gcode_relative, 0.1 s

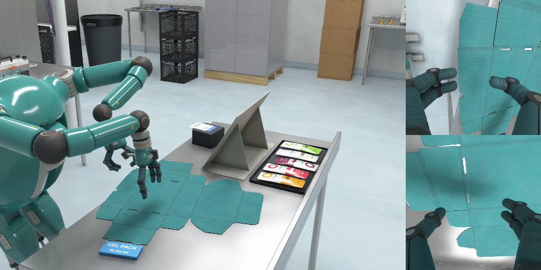R 551 -103 96, 14 0 -99, 1 100 0, 95, tips 0 -56 146, 12 56 147, -12 56 147. L 383 79 56, 34 1 -94, 94 0 34, 48, tips 0 33 130, 12 -32 131, -12 -32 131. Base. Camera 1009 -1302 797, -21 90 -37, 97 23 1

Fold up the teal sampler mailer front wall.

T1 G91 G1 X0.1 Y10.5 Z-14.8 A0.0 B0.1 C0.2 S95.3
T2 G91 G1 X-1.3 Y-4.1 Z-16.8 A0.0 B0.0 C0.0 S48.0
